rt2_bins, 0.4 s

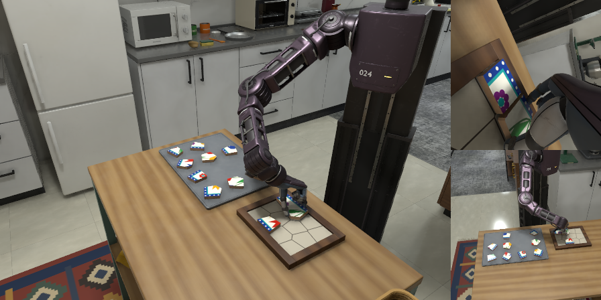R 422 -72 31, 20 40 -90, -90 43 -1, 37, tips 12 4 105, 12 69 105, 5 38 52, -9 36 47, -18 35 43. Base. Camera 1174 198 683, -71 -49 -50, -56 83 -2

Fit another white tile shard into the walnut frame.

0 126 127 128 128 128 128 186 129 124 128 128 131 129 128 128 128 128 128 128 128 128 128 128 128 128
